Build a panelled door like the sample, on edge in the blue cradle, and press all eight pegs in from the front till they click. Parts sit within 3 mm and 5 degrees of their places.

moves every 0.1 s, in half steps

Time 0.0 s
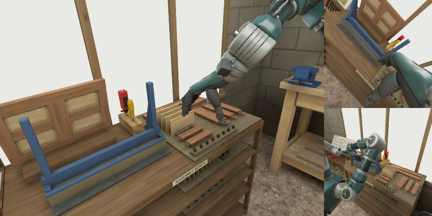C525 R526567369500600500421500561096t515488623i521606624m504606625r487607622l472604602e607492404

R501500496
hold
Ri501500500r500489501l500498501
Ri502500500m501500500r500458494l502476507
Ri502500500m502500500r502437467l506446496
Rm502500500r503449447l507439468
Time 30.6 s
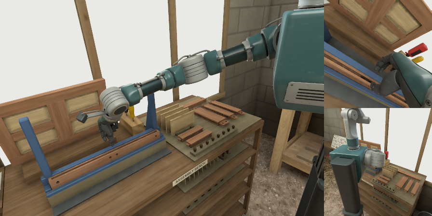C525 R442606403500600501442499581032t515523624i524571626m506570625r490540566l479539559e529548425

hold
R498492516497492501500t500494500i500506499m500506500
R494484538493482502500t500488500i500511499m500512500
R495472575489470502500t500483501i500516500m500516501
R501464601484458503500t500482500i500517500m500517500
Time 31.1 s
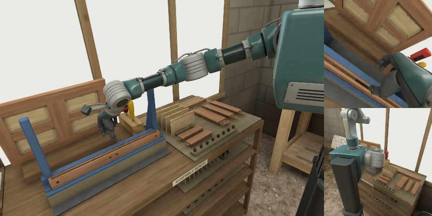C525 R441603410500600496432502573054t515513624i524582625m506582625r490540566l479539559e531547436

R515460619480450503500t500485500i500515500m500515500
R536462620480446503500i500509500e579488632
R557468615480444503500
R573472606480446503500
R587482599480450503500
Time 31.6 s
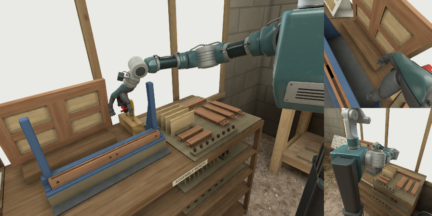C525 R452594441503598479406510533084t515498624i524597625m506596625r490540566l479539559e553545468

R597488590482454502500
R604496582484458503500
R609500573485460501500
R615506569485462501500
R617508563485464501500e589502531
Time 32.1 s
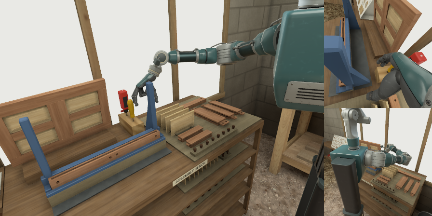C525 R479592462511594468401509494084t515497624i524597626m506596625r490540566l479539559e580548483

R619516559487466500500
R620518556487468500500
R621524554489470500500
R619528553489472500500
R620534551490474498500
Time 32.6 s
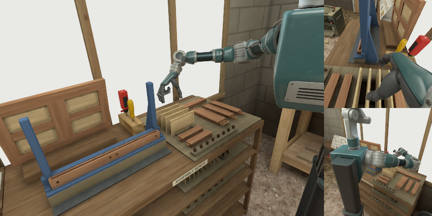C525 R511597478519590462406505466084t515497624i524596626m506596625r490540566l479539559e603548488

R618536549492474499500
R617542548492476499500
R613548546491480501500e543496499
R608558547494482500500
R603564549496484500500
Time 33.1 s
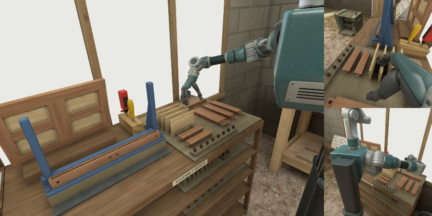C525 R541609491526588460415501448084t515497624i524596626m506596625r490540566l479539559e617547488

R591572549496486500500
R575574545496490499500
R552562532498494499500
R533542521500496500500
R516520508
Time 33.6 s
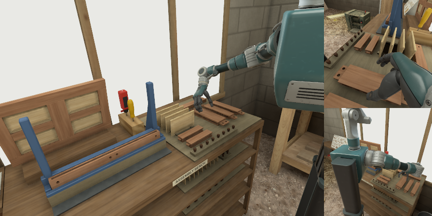C525 R559626502529586459419499441084t515497624i524596626m506596625r490540566l479539559e615553486

hold
R501498498503500499500
hold
R500498496
R500504494
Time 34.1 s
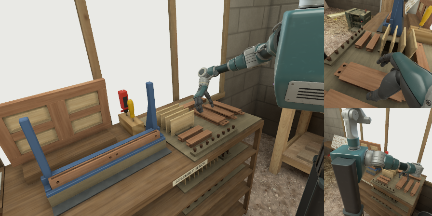C525 R559627502529587459419500441084t515497624i524596626m506596625r490540566l479539559e615554485

R500510494
R501520492
R501528492
R500532494502498501500
R498530493
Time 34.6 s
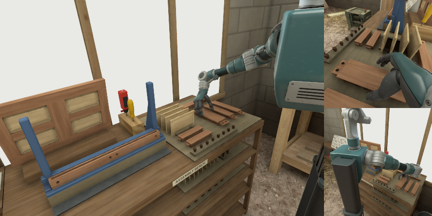C525 R559633501529587460419500441084t515497624i524596626m506596625r490540566l479539559e613557484

R500522494
R501514496
R501506498
hold
R501500496
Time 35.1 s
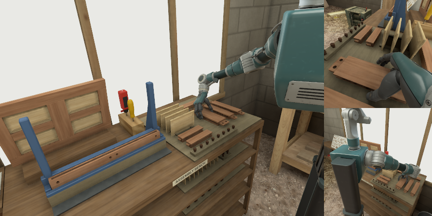C525 R559637501529587460420500440084t515497624i524596626m506597625r490540566l479539559e610559483

Rt500503500i500498500m500497500
Rt500505500i500496500m500495500
Ri500496500m500495500
Rt500505500i500496500m500495500
Rt500504500i500496500m500495500
Rt500504500i500496500m500495500
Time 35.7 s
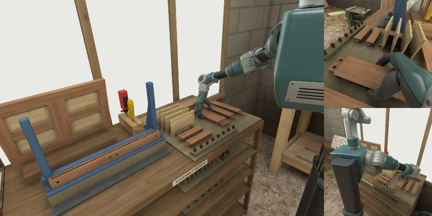C525 R559637501529587460420500440071t515504624i524590625m507591625r490540566l479539559e610559483

Rt500504500i500496500m499495500
Rt500499500i500495500m499495500
Rm499495500
Ri500501500m500495500
Rm500495500
Rt500504500i500498500m500499500
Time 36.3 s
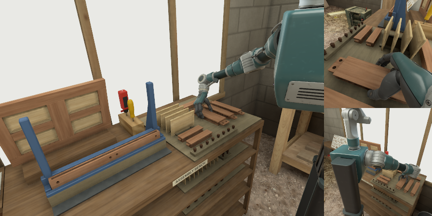C525 R559637501529587460420500440069t515503624i524588625m507586625r490540566l479539559e610559483

Rt501515500i500492500m499495500r500500498l500501498
Rt501524499i499488500m499490499r500500497l501500497
R501496496t502526498i499488499m499488498l501500497
R501490496t502525498i499486499m499486498r500500497l501500497
R501478496r500500497
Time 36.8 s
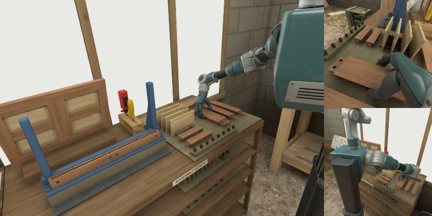C525 R559636501529587460420500440063t515507625i523586626m506585625r490540563l479539556e611559483

R501464496l500500498
R501454496t502525497m500489498r500500497l500500498e517472511
R501458496
R499466497r500501497l500501498
hold
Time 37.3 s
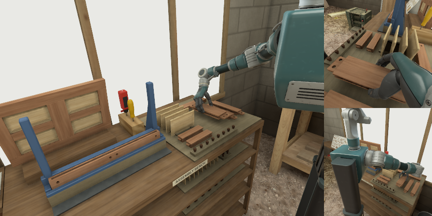C525 R559627501529587461420500440062t515507624i523586626m507584625r490541558l479540553e616553486

R499492497
Rr500501498l500501499
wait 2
Rr499501499l500501499
hold
R502496494
hold
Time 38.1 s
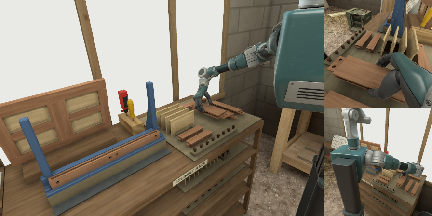C525 R559627501529587460420500440062t515507624i523586626m507584625r490542556l478542551e616553486

hold
hold
R492482488506500502500t503537493i499479497m499483496l500500501
R479464475511500506500t504546489i499475496m499478495
R465436457517500513500t504548487i498472495m499476494
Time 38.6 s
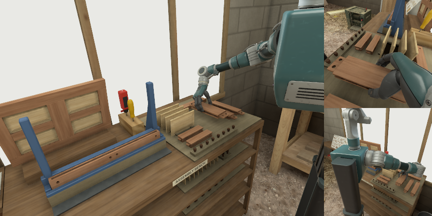C525 R557624499528589464420501440061t515508624i524585625m507583625r490542556l478542551e620550486

R454416440521500518500r500501500l501500500
R446406427524500522500
R443406417526500522500
R439408411526500522500
R438410409526500522500
